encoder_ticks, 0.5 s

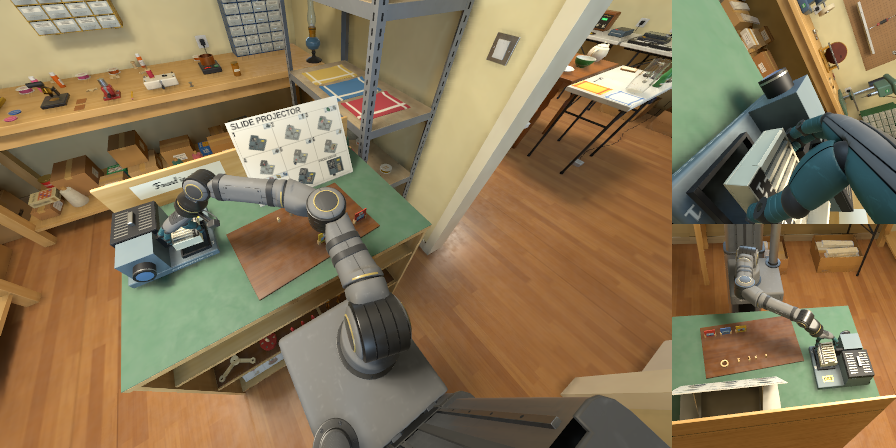R joints 16 79 89 70 -65 51 -45, 566 313 89, 27 6 -96, 2 100 7, 69, tips 12 -1 104, 20 81 105, 5 81 105. Torso joints 534. Base. Camera 5 121 639, 53 -31 -79, -51 -86 0
2227,2944,3056,2839,1314,2632,1540,69,12,-1,104,20,81,105,5,81,105,534,0,0,2048

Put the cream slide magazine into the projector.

2238,2955,3056,2849,1323,2631,1529,54,12,16,104,19,72,106,4,73,105,534,0,0,2048
